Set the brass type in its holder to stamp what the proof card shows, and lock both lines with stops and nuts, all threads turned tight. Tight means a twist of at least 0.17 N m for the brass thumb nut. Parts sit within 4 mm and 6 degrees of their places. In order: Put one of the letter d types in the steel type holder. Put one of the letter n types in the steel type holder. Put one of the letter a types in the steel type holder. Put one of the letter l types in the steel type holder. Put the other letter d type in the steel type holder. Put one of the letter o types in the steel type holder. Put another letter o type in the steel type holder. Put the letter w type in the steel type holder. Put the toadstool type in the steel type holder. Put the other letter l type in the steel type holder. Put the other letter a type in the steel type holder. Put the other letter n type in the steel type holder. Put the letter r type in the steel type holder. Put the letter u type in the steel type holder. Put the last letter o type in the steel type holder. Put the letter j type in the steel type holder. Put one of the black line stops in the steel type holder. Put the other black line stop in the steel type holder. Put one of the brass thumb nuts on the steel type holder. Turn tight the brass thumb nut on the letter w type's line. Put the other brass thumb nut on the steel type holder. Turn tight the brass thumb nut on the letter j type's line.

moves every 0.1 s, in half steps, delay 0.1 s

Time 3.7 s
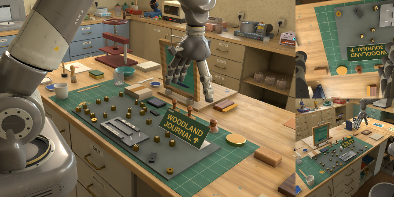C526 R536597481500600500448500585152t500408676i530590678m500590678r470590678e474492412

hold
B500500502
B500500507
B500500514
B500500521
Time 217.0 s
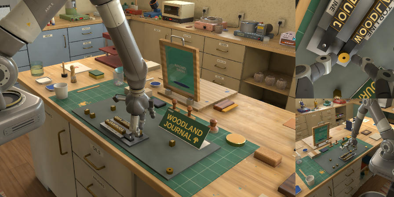C526 R492661518502599514509486599027t500473675i530612667m500524678r470611667e449506485

R502500498500384502500i500509493r500509492e534518466
R502500500500384502500r500506495
R500502504500386500500i500502498
R500504500500386500500i500502498
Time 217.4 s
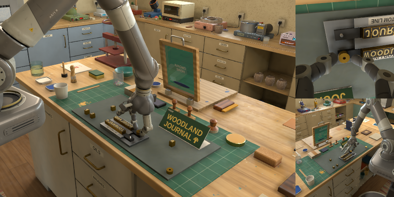C526 R492661518490599510429485569027t500473676i530623659m500524678r470624657e456510478

R502506500500402500500i500502498
R502506502500424500500i500503497e514516503
R500504502500454500500
R498502500
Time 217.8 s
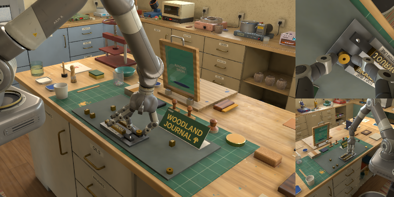C526 R492662518486599502401485509027t500473676i530622659m500524678r470625657e459513478

R498502498500498500500i500504496m500501500
R500500500
Rt500501500i500503497m500499500
Rt500504500m500496500
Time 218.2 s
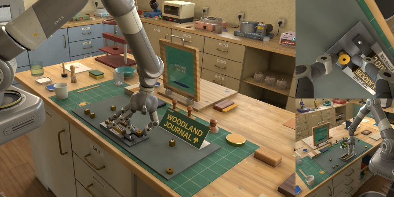C526 R492662518486599501401485506028t500473676i530622659m500524678r470625657e459513478

R498500500500502500500
Rt500504500i500503497m500496500
R498500500500502500500t500499500m500496500
R498500500500504502500m500496500
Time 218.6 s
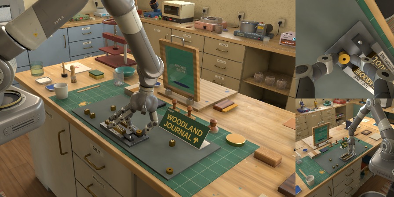C526 R492662518486599501401486507022t500475676i530621660m500520678r470625657e459513478

Rt500501500m500499500
R500500500500518500500t500507498i500502498m500494498r500498501
R500500500498542500500i500500499r500497503
R500500500498572500500t500507498i500499500m500493497r500496503
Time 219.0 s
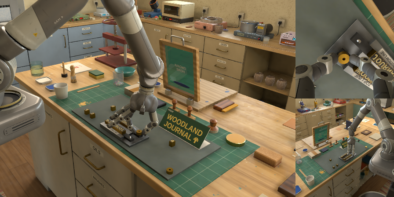C526 R492662518485599503404485523020t500476676i530619662m500519678r470622659e459513478

R498500500500598500500t500507498i500499500m500492497r500493506
R498500498500612500500t500508498i500501500m500491497e477480513
R498500498500616500500i500501499m500490497r500493506
R498500500500616500500t500509497i500501499m500489496
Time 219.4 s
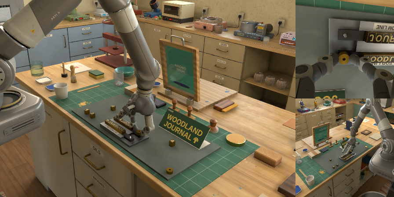C526 R492662518492599512451485586019t500476676i530615665m500518678r470616664e454509481

R498500500500616498500t500510497i500497502m500488495r500497502
R498500500500616498500i500495504m500486495r500499500
R498500500500614500500t500511496i500494504m500485494
R498500500500612500500t500512496m500484493r500496503e452496567
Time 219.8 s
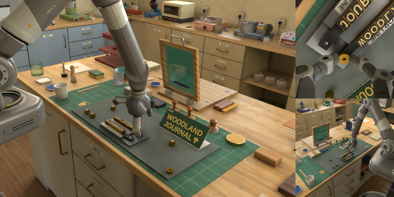C526 R492662518505599514535485592018t500477676i530612668m500519678r470613667e447506489

R500500502500612500500i500498501m500482493r500492505
R498500502498608500500t500513496i500496502m500481493
R500500502498602500500t500513495i500494503m500480492r500496503
R500500502498594498500t500514495i500493504m500479491r500495503
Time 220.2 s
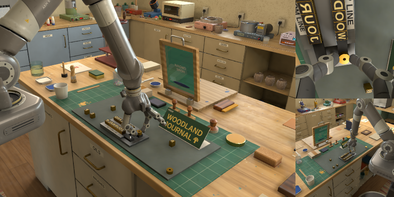C526 R492662518513599505592486537018t500478675i530606671m500519678r470606671e434508507

R500500500500580498500i500492504
R500498500500556498500i500493504r500499500
R502498500500528500500i500494503r500499500
Ri500495502r500498501
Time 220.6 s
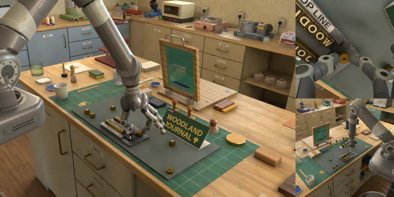C526 R492662518514599499599486494018t500478676i530598675m500518678r470603673e426512518

hold
Rr500496502
Rt500508497m500487495r500498501
Rt500501499i500501500m500498499r500501499
R500498500500482500500t500499500m500501500
R500496498500442500500t500498500m500503500
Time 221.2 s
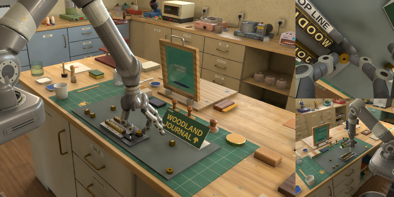C526 R492662518514599500599486496020t500476676i530595676m500519678r470599674e426512516

R500496498500408500500t500497500m500503500
R502494496500396500500r500501500
R502494498502394500500
R500496502502390500500i500508496m500502500r500507496e556490421
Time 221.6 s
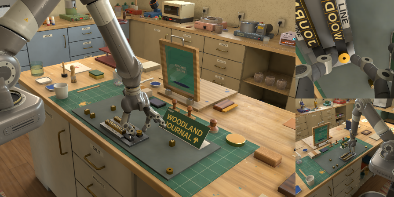C526 R492661517512599508580486559025t500473676i530596676m500522678r470601673e439506499

R500498500500386502500i500517491r500514491
R500500500500384502500i500522486m500502500r500515490
R502500500502384502500i500519487r500515489
R502500500502384500500i500510492r500511492
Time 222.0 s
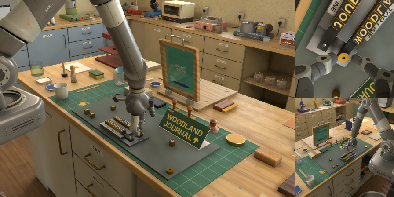C526 R492661518501599514506486599028t500473676i530613666m500524678r470615665e449506485

R502500500500384500500i500508494r500507494
R500504500500386502500r500504497e531522478
R502504500500386502500i500504497r500502498
R500506500500390500500
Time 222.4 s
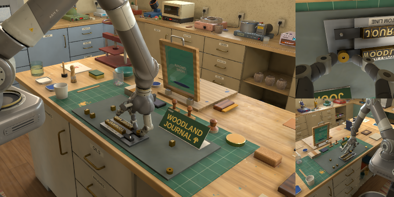C526 R492661518489599510427485567028t500473676i530623658m500524678r470623659e456511479

R500506500500404500500
R500504502500444500500
Ri500501499
R498500500
